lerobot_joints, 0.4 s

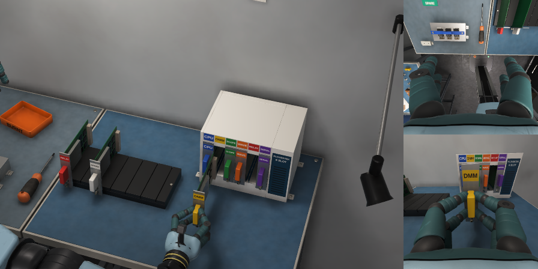R joints -8 75 -36 115 111 48 43, 515 -354 973, 100 0 0, 0 -100 -1, 5, tips 19 -10 130, 19 11 130, -19 12 130, -19 -10 130. L joints 140 25 -127 67 -46 99 -59, 516 196 1267, 0 0 -100, 0 -100 0, 112, tips 19 66 131, 19 -66 131, -19 -66 131, -19 66 131. Torso joints 744. Base. Camera -525 -669 2197, 72 21 -66, 30 -95 2
{"right_j1.pos": -8.0, "right_j2.pos": 74.5, "right_j3.pos": -35.8, "right_j4.pos": 114.7, "right_j5.pos": 111.1, "right_j6.pos": 47.8, "right_j7.pos": 43.2, "right_grip.pos": 5, "right_thumb_x.pos": 18.5, "right_thumb_y.pos": -10.0, "right_thumb_z.pos": 129.5, "right_index_x.pos": 18.6, "right_index_y.pos": 11.4, "right_index_z.pos": 130.4, "right_middle_x.pos": -18.6, "right_middle_y.pos": 11.8, "right_middle_z.pos": 129.9, "right_ring_x.pos": -18.6, "right_ring_y.pos": -9.6, "right_ring_z.pos": 130.2, "left_j1.pos": 140.3, "left_j2.pos": 24.8, "left_j3.pos": -126.8, "left_j4.pos": 66.7, "left_j5.pos": -45.5, "left_j6.pos": 99.3, "left_j7.pos": -59.4, "left_grip.pos": 100, "left_thumb_x.pos": 18.6, "left_thumb_y.pos": 66.1, "left_thumb_z.pos": 131.0, "left_index_x.pos": 18.6, "left_index_y.pos": -66.1, "left_index_z.pos": 131.0, "left_middle_x.pos": -18.6, "left_middle_y.pos": -66.1, "left_middle_z.pos": 131.0, "left_ring_x.pos": -18.6, "left_ring_y.pos": 66.1, "left_ring_z.pos": 131.0, "t1.pos": 743.9, "forward.pos": 0.0, "left.pos": 0.0, "turn_left.pos": 0.0}

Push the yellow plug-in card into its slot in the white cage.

{"right_j1.pos": -2.3, "right_j2.pos": 67.7, "right_j3.pos": -35.8, "right_j4.pos": 109.0, "right_j5.pos": 110.3, "right_j6.pos": 42.6, "right_j7.pos": 41.0, "right_grip.pos": 0, "right_thumb_x.pos": 18.6, "right_thumb_y.pos": 25.0, "right_thumb_z.pos": 102.4, "right_index_x.pos": 18.6, "right_index_y.pos": -37.6, "right_index_z.pos": 74.5, "right_middle_x.pos": -18.6, "right_middle_y.pos": -36.8, "right_middle_z.pos": 78.0, "right_ring_x.pos": -18.6, "right_ring_y.pos": 37.4, "right_ring_z.pos": 76.9, "left_j1.pos": 140.4, "left_j2.pos": 24.8, "left_j3.pos": -126.8, "left_j4.pos": 66.8, "left_j5.pos": -45.6, "left_j6.pos": 99.3, "left_j7.pos": -59.4, "left_grip.pos": 100, "left_thumb_x.pos": 18.6, "left_thumb_y.pos": 66.1, "left_thumb_z.pos": 131.0, "left_index_x.pos": 18.6, "left_index_y.pos": -66.1, "left_index_z.pos": 131.0, "left_middle_x.pos": -18.6, "left_middle_y.pos": -66.1, "left_middle_z.pos": 131.0, "left_ring_x.pos": -18.6, "left_ring_y.pos": 66.1, "left_ring_z.pos": 131.0, "t1.pos": 744.0, "forward.pos": 0.0, "left.pos": 0.0, "turn_left.pos": 0.0}
